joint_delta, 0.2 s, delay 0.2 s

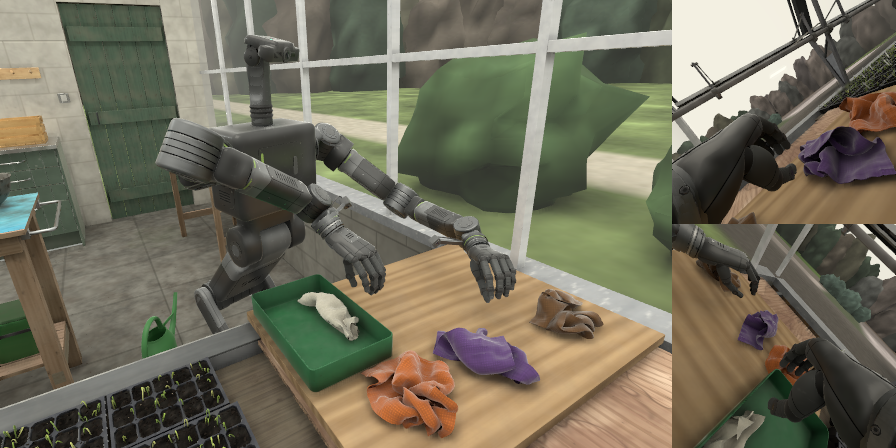R joints 114 30 -127 125 -142 63 -70, 461 -84 920, 16 2 -99, 98 11 16, 50, tips 15 14 124, 21 79 125, 4 80 125, -13 79 122, -28 82 109. L joints 47 28 -43 66 114 -26 -69, 669 116 878, 49 -48 -72, -52 51 -69, 23, tips 15 -29 124, 21 -67 125, 4 -66 125, -13 -68 122, -28 -70 109. Torso joints 282. Base. Camera 983 -700 1379, -66 66 -36, 72 69 -4

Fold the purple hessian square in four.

R500500500500500500500499t500500500i500500500m500500500r500500500l501499500 L490361615353548456298503t499503501i500499501m500500500r500500500l500500500 B500500500
